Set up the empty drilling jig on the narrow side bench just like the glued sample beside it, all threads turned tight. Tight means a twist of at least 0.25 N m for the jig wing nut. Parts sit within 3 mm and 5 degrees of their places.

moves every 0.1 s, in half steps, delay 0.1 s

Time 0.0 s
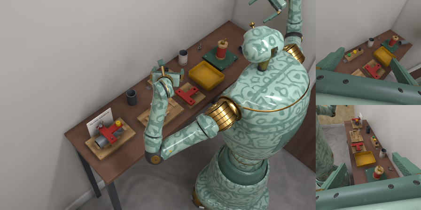C554 R620770587420547464448473581110e679813588 L510778501510545589599499489110e496815414

hold
B496502500
B484506500
L502498495 B470512500
R506494488 B460516500
B457517499
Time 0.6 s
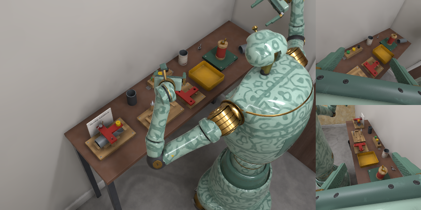C554 R623770579420547463447473581110e681813582 L513778493510545589599499489110e499815408

B460516499
R500502504 B470512500
B484507500
hold
L497502508
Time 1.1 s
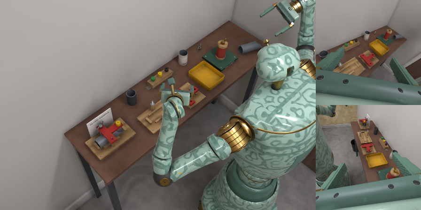C554 R629770563419547464448472581110e688813564 L519778477510545589599499489110e505815391

hold
hold
hold
hold
hold
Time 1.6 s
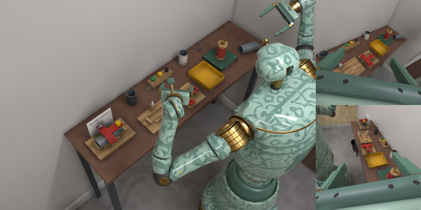C554 R629770563420547464448473581110e688813564 L519778477510545589599499489110e505815391

hold
hold
R504520513501502493468
R508544531504506485500
R515570550506508475500
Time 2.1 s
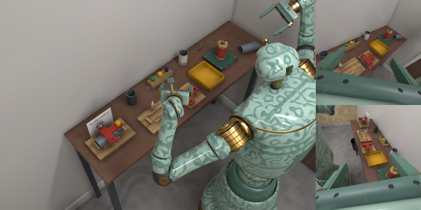C554 R629773565421550465448474581087e689813564 L519778477511545589599499489110e505815391

R520588564507510468500
R520598570508512465500e551480477
R520598570509512464500e539478484
R521598572509512463500e532474489
R521598572509514463500e524470495
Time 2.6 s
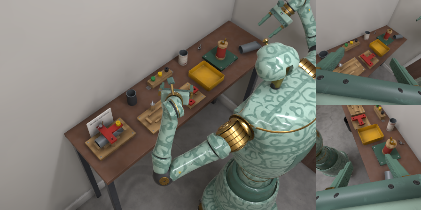C554 R634796582435572475449484585078e702809558 L519778477511545589599499489110e505815391

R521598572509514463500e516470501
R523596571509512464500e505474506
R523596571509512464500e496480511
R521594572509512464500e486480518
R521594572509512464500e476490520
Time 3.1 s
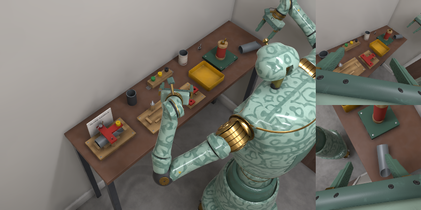C554 R640822601460590485455494589078e706802558 L519778477510545589599499489110e505814391

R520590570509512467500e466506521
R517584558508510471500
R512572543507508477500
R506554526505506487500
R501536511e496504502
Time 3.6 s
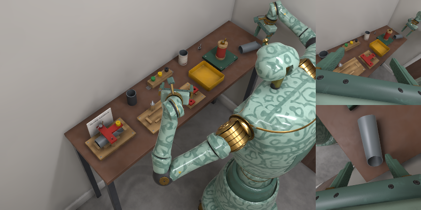C554 R645844616483598492462501593078e697804563 L519778478510545589599499489110e505815391

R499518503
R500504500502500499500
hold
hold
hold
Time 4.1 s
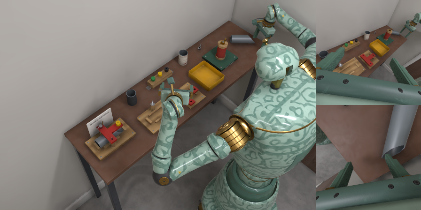C554 R645847616484598493463500593078e698804563 L519778477510545589599499489110e505815391

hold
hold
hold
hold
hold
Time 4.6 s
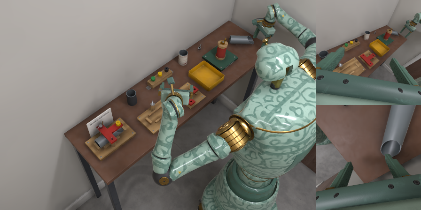C554 R645847616484598493463500593078e698804563 L519778477510545589599499489110e505815391

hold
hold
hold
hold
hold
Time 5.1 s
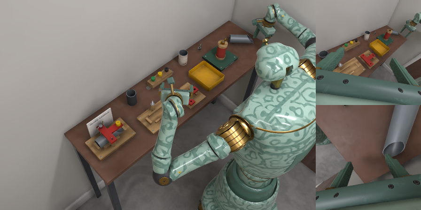C554 R645847616484598493463500593078e698804563 L519778477510545589599499489110e505815391

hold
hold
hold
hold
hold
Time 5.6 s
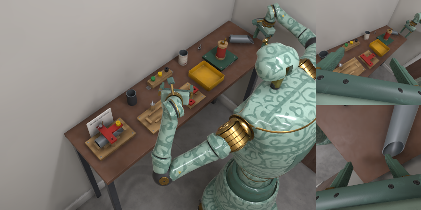C554 R645847616484598493463500593078e698804563 L519778477510545589599499489110e505815391

hold
R492494511500510500500
R482490522500520500500
R472488529500526500500
R469488533500530500500e464496517
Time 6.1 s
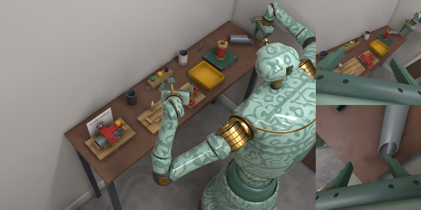C554 R642845620483598495474500596078e693804565 L519778478510545589599499489110e505815391

R468486535502532499500e463490520
R471486536502532499500e464490517
R472498534501530502500e467496514
R475506530501528502500e469496513
R485516519502518499500e481500507
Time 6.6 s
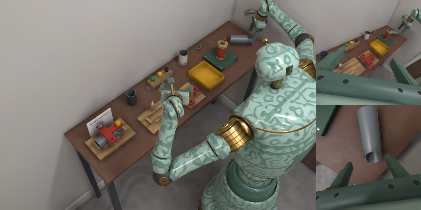C554 R635844628482598499499501600078e685803569 L519778478510545589599499489110e505814391

R493518508e494502501
R498512501
R500504500501500502500
hold
hold
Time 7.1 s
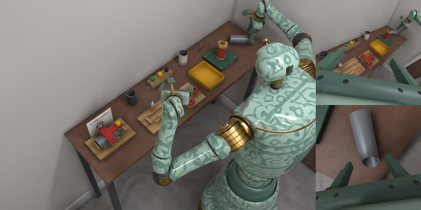C554 R633847630483598501505500600078e683803570 L519778477510545589599499489110e505815391

hold
hold
R502498499
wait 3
R489508501
R479518501
R479530503e484504503
R487538502
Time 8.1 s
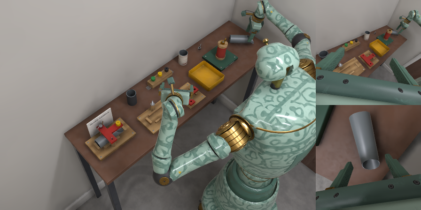C554 R632848631482598501504500600078e681804570 L519778477510545589599499489110e505815391

R496534500
R499524498
R499512498
hold
R500498500
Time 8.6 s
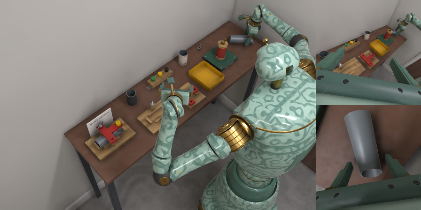C554 R630856631483598501504500600078e680806570 L519778478510545589599499489110e505815391

hold
R500498500500500500460
R500498500500500500460
R500500500500500500460
R502500499500500500460
R501496497500500500490
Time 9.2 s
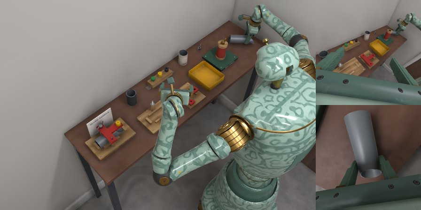C554 R630856631482598501504500600049e680806570 L519778477510545589599499489110e505815391

R500480500500500500490
R500458500500500500490
R500430500
R502410499
R500400500
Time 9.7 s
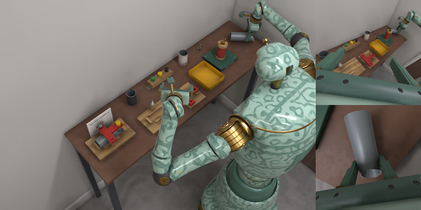C554 R630848631483598501505500600049e680802571 L519778478510545589599499489110e505815391

R500398500
R500398500
R500404500
R500416500e493446508
R499432498e495452504
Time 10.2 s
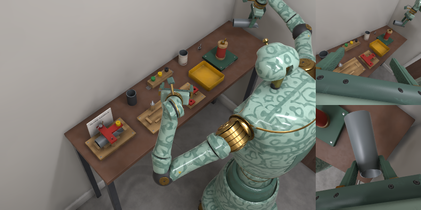C554 R630822631482598501505500600049e679789574 L519778478510545589599499489110e505815391

R502450499500498500500e496466502
R502468499e496478502
R502484499
hold
R500498500
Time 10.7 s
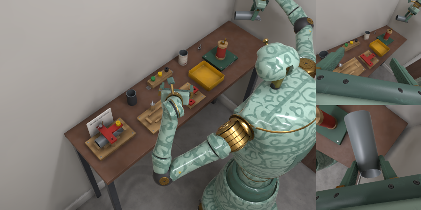C554 R630811631482598501504500600049e679781575 L519778478510545589599499489110e505815391

hold
hold
B500503500
B499508500
B498514500
B498520500
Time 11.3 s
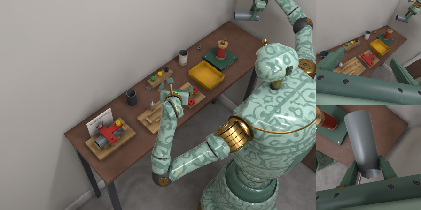C554 R628811629482598500504500600049e676781573 L517778475510545589599499489110e503815389

B498526500
B497531500
B496536500
B496541500
B496546500
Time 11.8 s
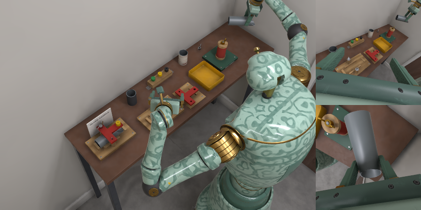C554 R618811618482598500504500600049e668781563 L507778464510545589599499489110e495815379

B495550500
B495553500
B495556500
B494560500
B494561499
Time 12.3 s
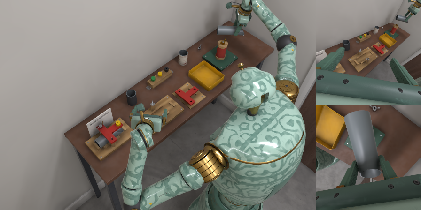C554 R600811597482598500504500600049e651781543 L489778444510545589599499489110e478814359

B494562500
B494563500
B494563500
B494563500
B494563500
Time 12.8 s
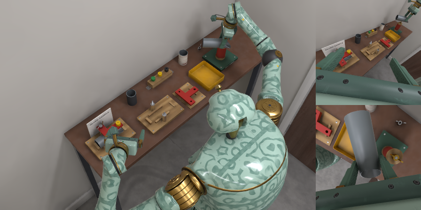C554 R578811572482598501504500600049e629781519 L467778419511545589599499489110e456815335

B494561500
B494559500
B495557500
B495554500
B495549500
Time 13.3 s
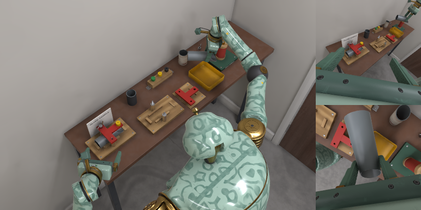C554 R558810549482598501504500600049e608781495 L447778396511545589599499489110e435815311

B496545500
B496540500
B496536500
B497532500
B498526500
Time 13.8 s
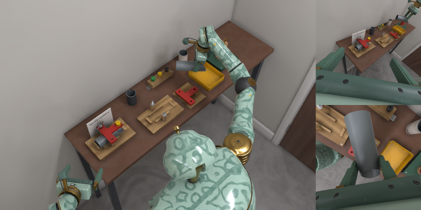C554 R542810531482598501504500600049e591781475 L431778378511545589599499489110e418815292

B498520500
B499514500
B499508499
hold
hold
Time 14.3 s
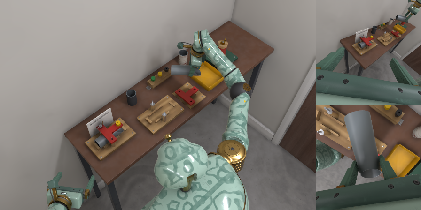C554 R538810526482598501504500600049e587781470 L427778373511545589599499488110e414815287

hold
hold
hold
hold
hold
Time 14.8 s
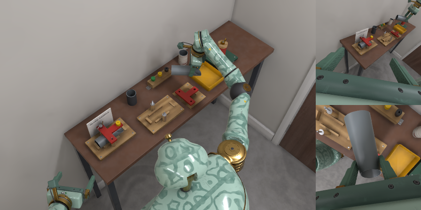C554 R539810527482598501504500600049e587781470 L427778373511545589599499489110e414815287

R486508485500490500500
R469520468500478500500
R454528456500470500500
R446532448500464500500
R444536443500462500500
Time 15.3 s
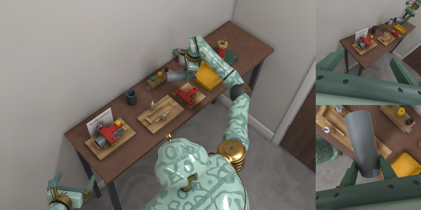C554 R531815520483599498488500599049e587783470 L427778374511545589599499489110e414815287

R444536443499460503500
R444536445499460503500
R444536445498462501500
R444534445500462500500
R444534445500462500500
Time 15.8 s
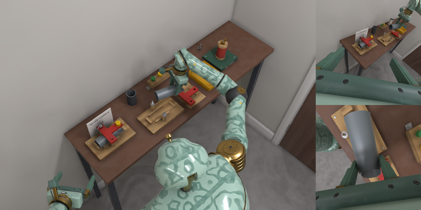C554 R515826505485598492451500587049e582789471 L427778374511545589599499489110e414814287

R446536448500464500500
R453538454500470500500
R473534471501480502500e481526498
R489528486499490503500
R497516495
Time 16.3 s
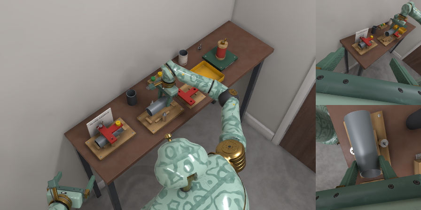C554 R505835495487598489432499574049e577795471 L427778374511545589599499489110e414814287

R500506500500500500500
R500498500
hold
hold
hold
R503514505
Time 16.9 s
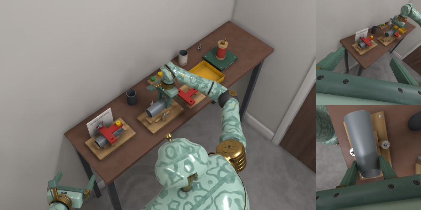C554 R505836495487598489432499574049e576795471 L427778374511545589599499489110e414814287

R503530512
R502540514
R502540513
R501536506
R500532500
